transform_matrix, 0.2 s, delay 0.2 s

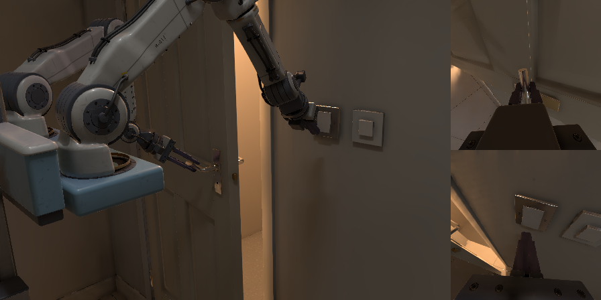R 891 -202 1178, 79 21 -57, 26 -97 0, 0. L 790 212 1017, 74 -35 -58, 58 -10 81, 16. Camera -49 -912 1455, 63 73 -27, 75 -67 -4
right matrix: 0.553 0.258 0.792 0.891 0.148 -0.966 0.212 -0.202 0.820 0.000 -0.572 1.178; gripper: 0.000
left matrix: 0.340 0.581 0.739 0.790 0.931 -0.100 -0.350 0.212 -0.129 0.808 -0.575 1.017; gripper: 0.016

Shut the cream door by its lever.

left matrix: 0.330 0.577 0.747 0.801 0.935 -0.089 -0.344 0.209 -0.132 0.812 -0.568 1.017; gripper: 0.000
